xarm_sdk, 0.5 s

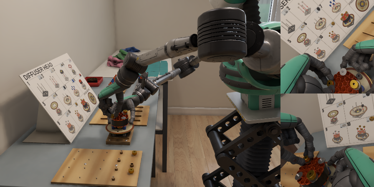R 526 92 879, 2 86 -50, 100 -1 2, 46, tips 17 5 125, 14 89 125, 6 44 74, -10 40 66, -21 39 59. L 544 136 930, -1 1 -100, -96 29 2, 8, tips 16 -36 123, 24 -59 125, 6 -58 124, -10 -42 56, -22 -41 51. Base. Camera 375 927 1296, 8 -94 -34, -100 -8 -2
right.set_servo_cartesian([525.6, 91.6, 879.1, 178.2, -59.7, 90.8])
right.set_gripper_position(409)
right.move_thumb(16.7, 5.2, 124.5)
right.move_index(14.3, 89.2, 125.4)
right.move_middle(6.2, 43.6, 74.0)
right.move_ring(-9.5, 39.8, 66.2)
right.move_little(-21.3, 39.3, 59.3)
left.set_servo_cartesian([543.6, 135.6, 930.4, 179.1, 0.4, -106.9])
left.set_gripper_position(68)
left.move_thumb(16.4, -36.2, 123.3)
left.move_index(23.5, -59.4, 125.0)
left.move_middle(6.1, -58.3, 124.0)
left.move_ring(-10.1, -42.4, 55.9)
left.move_little(-21.6, -41.5, 51.2)
base.move(0.0, 0.0, 0.0)

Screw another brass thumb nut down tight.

right.set_servo_cartesian([525.9, 91.0, 874.1, 179.1, -59.3, 89.8])
right.set_gripper_position(419)
right.move_thumb(12.2, 4.2, 124.0)
right.move_index(12.5, 88.8, 125.6)
right.move_middle(6.2, 43.6, 74.1)
right.move_ring(-9.5, 39.8, 66.1)
right.move_little(-21.1, 39.3, 58.9)
left.set_servo_cartesian([547.6, 134.8, 929.8, 179.7, 0.0, -152.2])
left.set_gripper_position(0)
left.move_thumb(12.9, -45.9, 120.4)
left.move_index(22.6, -53.8, 123.1)
left.move_middle(6.1, -54.4, 122.5)
left.move_ring(-10.7, -43.4, 55.5)
left.move_little(-21.3, -41.5, 51.2)
base.move(0.1, -0.1, 0.0)
